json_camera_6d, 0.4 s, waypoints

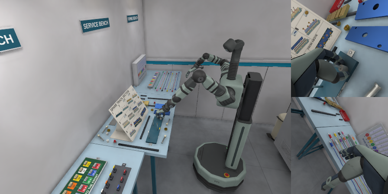R 529 -236 1817, 7 87 48, -100 6 3, 81, tips 13 -10 103, 18 89 104, 3 90 105, -11 90 102. L 133 179 1358, 6 87 48, 87 19 -46, 22, tips 13 -22 105, 20 -56 105, 5 -57 106, -9 -35 49. Base. Camera 842, -6 -88 -48
{"right": {"position": [0.529, -0.236, 1.817], "rotation": [0.004, 0.482, -0.876, -0.998, 0.060, 0.028], "gripper": 0.081, "thumb": [0.013, -0.010, 0.103], "index": [0.018, 0.089, 0.104], "middle": [0.003, 0.090, 0.105], "ring": [-0.011, 0.090, 0.102]}, "left": {"position": [0.133, 0.179, 1.358], "rotation": [0.497, -0.446, 0.744, 0.865, 0.195, -0.462], "gripper": 0.022, "thumb": [0.013, -0.022, 0.105], "index": [0.020, -0.056, 0.105], "middle": [0.005, -0.057, 0.106], "ring": [-0.009, -0.035, 0.049]}, "base": [0.000, 0.000, 0.000]}

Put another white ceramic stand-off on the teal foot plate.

{"right": {"position": [0.528, -0.236, 1.817], "rotation": [0.004, 0.482, -0.876, -0.998, 0.060, 0.028], "gripper": 0.081, "thumb": [0.013, -0.010, 0.103], "index": [0.018, 0.089, 0.104], "middle": [0.003, 0.090, 0.105], "ring": [-0.011, 0.090, 0.102]}, "left": {"position": [0.131, 0.159, 1.348], "rotation": [0.498, -0.446, 0.744, 0.865, 0.195, -0.462], "gripper": 0.023, "thumb": [0.013, -0.022, 0.105], "index": [0.020, -0.057, 0.105], "middle": [0.005, -0.057, 0.106], "ring": [-0.009, -0.034, 0.054]}, "base": [0.000, 0.000, 0.000]}
